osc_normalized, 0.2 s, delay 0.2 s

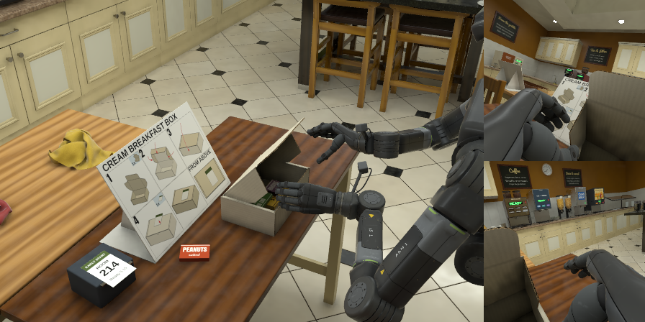R 486 -147 157, 76 29 -58, 56 -75 36, 96, tips 15 -11 123, 21 102 125, 4 104 125, -13 103 122, -28 102 103. L 469 109 159, 91 -26 -33, -40 -76 -51, 34, tips 15 -22 124, 21 -71 125, 4 -71 125, -12 -71 122, -28 -73 109. Base. Camera 29 1181 969, 40 -75 -53, -88 -47 -1

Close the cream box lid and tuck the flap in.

[0.132, -0.035, 0.004, -0.021, 0.185, 0.135, -1.00, 0.000, 0.000, 0.000, 0.000, 0.000, 0.000, 0.000, 0.000, 0.000, 0.000, 0.000, 0.000, 0.000, 0.000, 0.000, -0.017, -0.095, 0.099, 0.135, -0.014, -0.018, 0.29, 0.000, 0.000, 0.000, 0.000, 0.000, 0.000, 0.000, 0.000, 0.000, 0.000, 0.000, 0.000, 0.000, 0.000, 0.000, 0.000, 0.000, 0.000]
